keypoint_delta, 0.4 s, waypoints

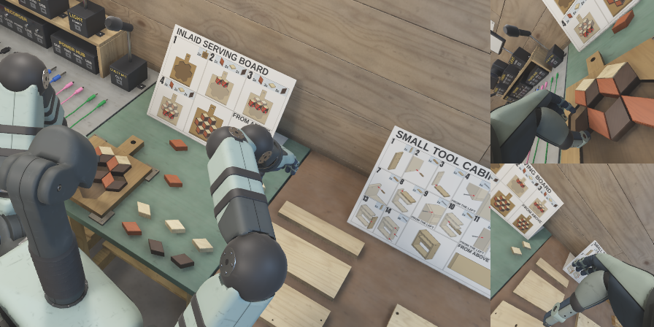R 137 811 712, 0 100 0, 67 0 74, 81, tips 13 -10 103, 18 89 104, 3 90 105, -11 90 102. L -341 1098 980, 0 100 2, -2 2 -100, 24, tips 12 -14 104, 13 -65 106, 5 -36 62, -9 -34 55. Base. Camera 1145, 8 73 68, 99 -10 0

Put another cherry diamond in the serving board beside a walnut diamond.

R500500499501500501501500501 L636483567504500501496501492t500500500i500499500m500499500r500500500 B500500500
